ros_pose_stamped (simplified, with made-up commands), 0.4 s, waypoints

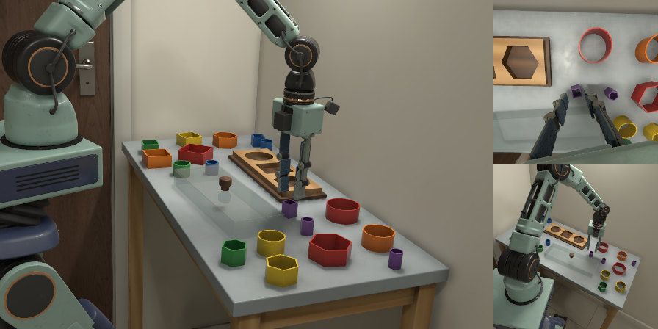R 463 -256 70, 0 0 -100, -7 -100 0, 38. Base. Camera -462 -1088 522, 65 69 -31, 74 -67 6
pose: {position: {x: 0.4626, y: -0.2561, z: 0.0698}, orientation: {x: 0.999, y: -0.034, z: 0.001, w: 0.000}}
gripper: {position: 0.0380}
base: {forward: 0.0000, left: 0.0000, turn_left: 0.000}

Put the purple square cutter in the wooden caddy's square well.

pose: {position: {x: 0.4624, y: -0.2580, z: 0.0450}, orientation: {x: 0.999, y: -0.034, z: 0.002, w: 0.001}}
base: {forward: -0.0002, left: -0.0002, turn_left: 0.000}
